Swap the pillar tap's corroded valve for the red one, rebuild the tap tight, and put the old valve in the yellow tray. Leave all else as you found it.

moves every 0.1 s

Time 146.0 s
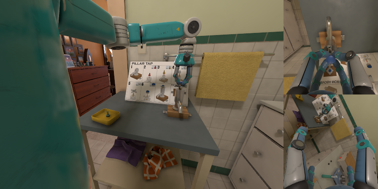C519 R613454196488541591598489518126t500427623i572500623m500572623r428500623e595492116 L550527359500600500410500456016t500515622i514500623m500486622r486500623e478480351 E555519

L500497499500499500500t500501500i501500500m500499500r499500500
Lt500502500i502500500m500498500r498500500
L500497499500495500500t500503500i503500500m500497500r497500500
L499498499500474500500t500503499i504500499m500496499r497500499
L499499499501453500500t500505499i506500499m500495500r494500499
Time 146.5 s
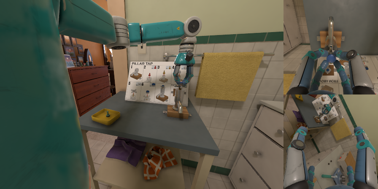C519 R613454196488541591598489518126t500427623i572500623m500572623r428500623e595492116 L550526359500600500419500442023t500519623i518500623m500482622r482500623e478480352 E555519

L499500500501443500500t500504500i505500500m500496501r495500500
L499500500500440500500m500497501
L499499500500440500500t500501501m500498501
L499499499501440501500
L499499499501440501500
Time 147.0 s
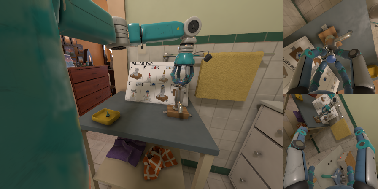C519 R613454196488541591598489518126t500427623i572500623m500572623r428500623e595492116 L550526359500600500515500401031t500523623i522500623m500478623r477500623e478481352 E555519

L499498500501441500500
L499498500500441500500
L499499500500440500500
L499499499501440500500
L500498499501440500500
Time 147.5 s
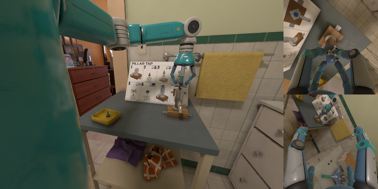C519 R613454196488541591598489518126t500427623i572500623m500572623r428500623e595492116 L550527359500600500595500470032t500523623i522500623m500478623r477500623e478481352 E555519

L499498500501440500500e501505500
L499499500501440500500
L499499499501440500500
L500498499500440500500
L500498499500441500500
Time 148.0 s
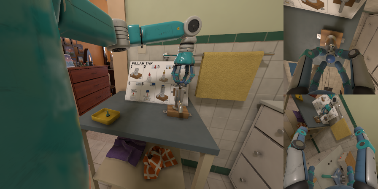C519 R613453196488541591598489518126t500427623i572500623m500572623r428500623e595492116 L550526359500600500568500573032t500523623i522500623m500478623r477500623e478482352 E555519

L499499500501441500500
L499499500501440500500
L499499500500440500500
L499498499500440500500
L499498499500440501500
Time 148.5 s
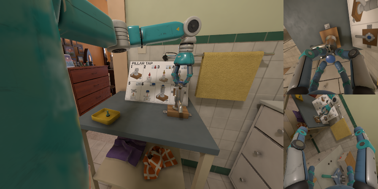C519 R613453196488541591598489518126t500427623i572500623m500572623r428500623e595492116 L550526359500600500464500593032t500523623i522500623m500478623r477500623e478483351 E555519

L500498500500440501500
L500499500501444500500
L499499499501465500500
hold
hold
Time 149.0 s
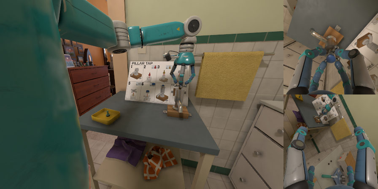C519 R613453196488541591598489518126t500427623i572500623m500572623r428500623e595492116 L550526359500600500410500543032t500523623i522500623m500478623r477500623e478484351 E555519

L500498500500500500500
hold
Lt500496500i495500500m500504500r504500500
Lt500495500m500505500r510500500
Lt500495500i494500500r505500500
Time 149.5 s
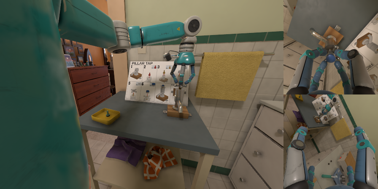C519 R613453196488541591598489518126t500427623i572500623m500572623r428500623e595492116 L550526359500600500410500543027t500520623i520500623m500480623r480500623e478484351 E555519

Lt500495500i494500500m500505500r506500500
Lt500495500i494500500m500505500r504500500
Lt500499500i498500500m500503500r502500500
L499499499500504500500t500495497i491500495m500507496r509500495
L500499500500525500500t500489493i483500490m500515491r517500490
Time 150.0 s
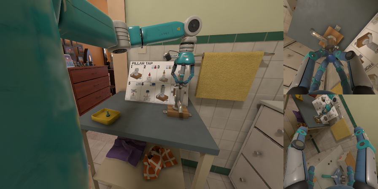C519 R613453196488541591598489518126t500427623i572500623m500572623r428500623e595492116 L550526359500600500411500545019t500517624i516500624m500484623r484500624e478484351 E555519

L500499500499547500500t500487493i481500489m500516490r519500489
L499498499499557499500t500489494i483500490m500515492r517500491
L499498499499560499500t500489494i482500490m500515492r517500491
L499498500500560500500t500487493i480500488m500517490r519500489
L500497500500560500500t500485492i478500487m500519489r522500487
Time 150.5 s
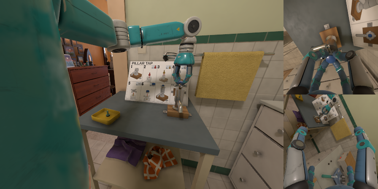C519 R613453196488541591598489518126t500427623i572500623m500572623r428500623e595492116 L550526359500600500491500600016t500515622i515500623m500485622r486500623e478483351 E555519

L500497500500560499500i477500486m500520488r522500486
L500497500499560499500
L500497500499560500500m500521488
L500497500500560500500
L500497500500560499500
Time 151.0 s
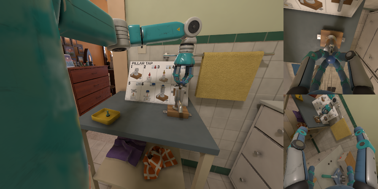C519 R613453196488541591598489518126t500427623i572500623m500572623r428500623e595492116 L550527359499600500586501552015t500514622i515500623m500485622r486500622e478482351 E555519

L500496500499560499500
L500496500499560499500
L500497500500560499500
L500497499500560499500
L500496499500560500500
